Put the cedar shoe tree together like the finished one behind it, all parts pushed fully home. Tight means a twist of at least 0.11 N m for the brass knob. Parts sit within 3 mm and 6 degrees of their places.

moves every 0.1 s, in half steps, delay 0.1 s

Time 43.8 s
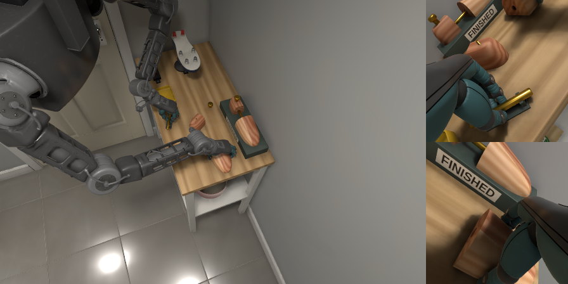C560 R523772383500600499593500536079t515500624i521594625m504593626r487591622e426699328 L464771429500600501400500504007t515466624i523445625m506444625r490460562e459676505

L502466499
Rt501532498 L502452499502498499500r500499497e508482512
L505436497501498502500e512474514
L518432491501496506500e514470515
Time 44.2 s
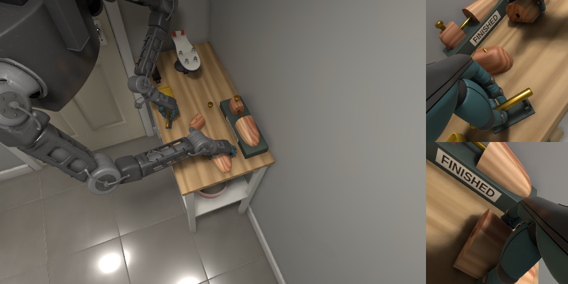C560 R523772383500600500593500536079t515500624i521594625m504594626r487591622e426699328 L465763429501600501400501503007t515466624i523445625m506444625r490460559e460673507

L552448483501488515500r500499498e523472502
L583468469499482525500e536476486
L598484464498478532500e542480477
L599494466497476533500r500499500e542486468
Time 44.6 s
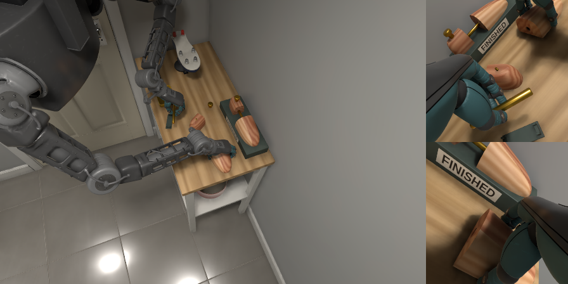C560 R523772383500600499593500536079t515500624i521594625m504594626r487591622e426699328 L474752425489599501401489495007t515466624i523445625m506444625r490458556e465667508

L599498466494476532500e540490464
Rm500490499 L599500466494478532500e538494460
L599502466492478533500e535498453
L596508467491476531500e530504449
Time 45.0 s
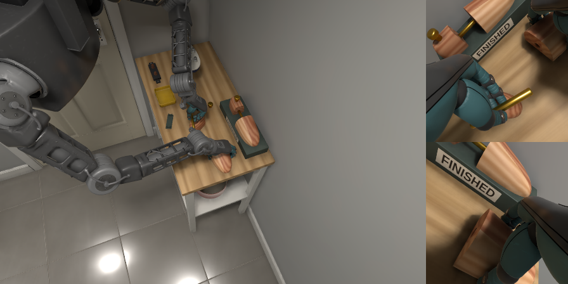C560 R523772383500600499593500536079t515500624i521594625m504594626r487591622e426699328 L495751417465594494409465479007t515466624i523445625m506444625r490457556e474665500

L585522473491480527500e525512447
Rm500491500 L565538478492484520500e517518449
L537552488494490510500e505522462
L513558498499496503500
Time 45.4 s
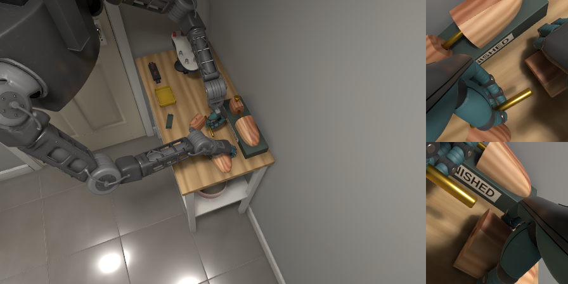C560 R523772383500600499593500536079t515500624i521594625m504593626r487591622e426699328 L513755410449584481422445470007t515466624i523445625m506444625r490457556e480667488

L500552504
L499540503
L501528502
Rt500531498 L500518500
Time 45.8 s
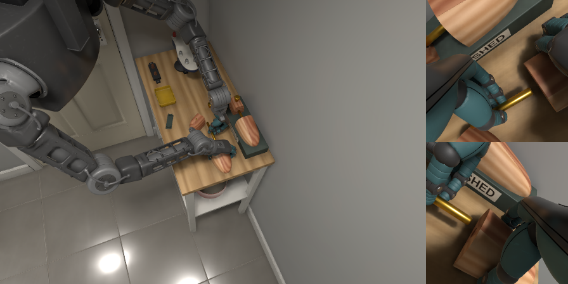C560 R523772383500600499593500536079t515500624i521595625m503594626r487591622e426699328 L514766410447583480423444469007t515466624i523445625m506444625r490457556e479672483

L500508500
hold
hold
L500500500
hold
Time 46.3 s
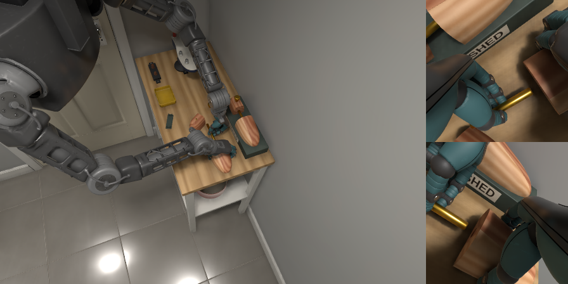C560 R523772383500600499593500536079t515500624i521594625m503594626r487591622e426699328 L514769410448583480423444468007t515466624i523445625m506444625r490457556e478673482

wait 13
L500500496
L502500490
L503500487498498501500
Rm501490499 L504500489
